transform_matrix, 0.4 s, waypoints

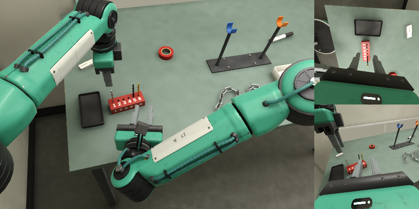R 636 63 160, 92 -32 -24, -30 -95 10, 26. L 768 138 168, -1 -2 -100, 99 -13 -1, 40. Camera 303 147 715, 52 -19 -83, -25 -97 6
right matrix: 0.258 -0.300 0.918 0.636 0.020 -0.949 -0.315 0.063 0.966 0.100 -0.239 0.160; gripper: 0.026
left matrix: 0.128 0.992 -0.010 0.768 0.991 -0.128 -0.025 0.138 -0.026 -0.007 -1.000 0.168; gripper: 0.040

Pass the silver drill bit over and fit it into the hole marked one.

right matrix: 0.258 -0.300 0.918 0.636 0.019 -0.949 -0.315 0.063 0.966 0.099 -0.239 0.160
left matrix: 0.128 0.992 -0.009 0.768 0.991 -0.128 -0.023 0.138 -0.024 -0.006 -1.000 0.172
